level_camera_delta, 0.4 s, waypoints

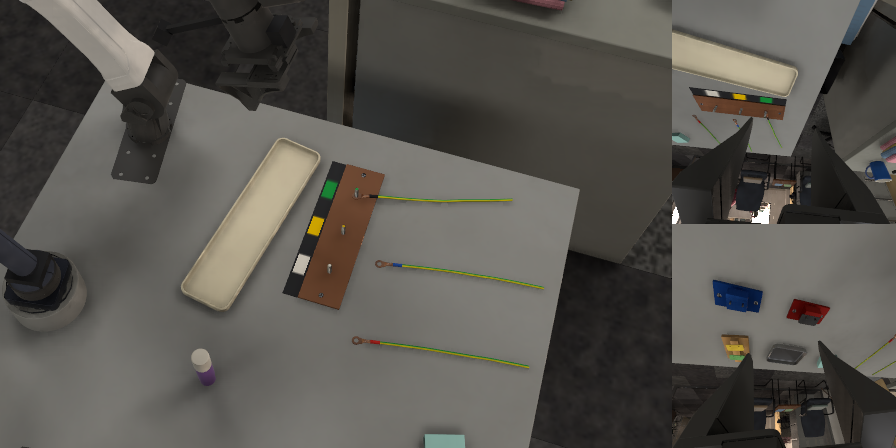R -78 914 102, 39 92 6, -19 1 98, 75. L -85 880 705, 37 92 -12, 36 -3 93, 68. Camera 1035, 2 87 49, 100 -2 0

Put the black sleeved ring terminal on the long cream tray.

L529509483499492497462
